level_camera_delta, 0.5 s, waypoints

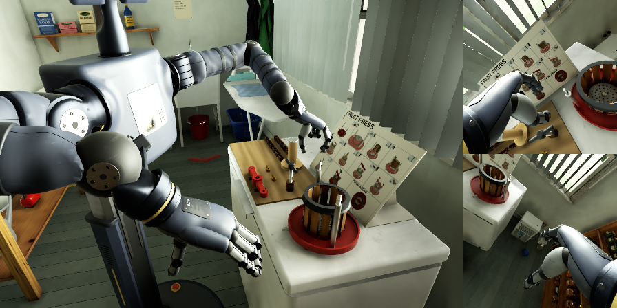R -44 342 301, 0 100 0, 99 0 16, 96, tips 15 -12 123, 21 106 124, 4 106 125, -13 107 122, -28 104 102. L 254 431 839, 3 100 -2, -100 3 -8, 49, tips 15 -17 124, 23 -80 125, 6 -81 124, -10 -40 65, -21 -39 59. Base. Camera 667, -2 46 89, 100 5 0

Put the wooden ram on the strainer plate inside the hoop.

R500499500500500500500 L494529698501491503506t500505500i500498500m500499501r500500501l500500501 B500500500
